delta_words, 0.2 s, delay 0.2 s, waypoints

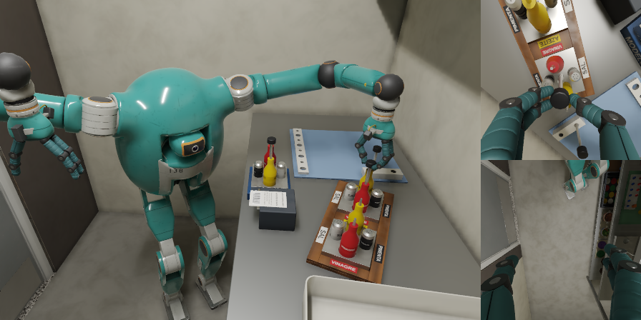R -456 422 634, 0 100 0, 100 0 -3, 126, tips 0 -75 146, 12 74 147, -12 74 147. L 401 524 838, 0 100 -1, -67 1 74, 22, tips 0 20 145, 12 -19 147, -12 -18 146. Base. Camera 707, 0 53 85, 100 0 0

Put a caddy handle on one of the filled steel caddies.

R right 1 tipaway 0 L right 1 down 1 tipaway 0 open 11t500506500i500494500m500494500 B500500500
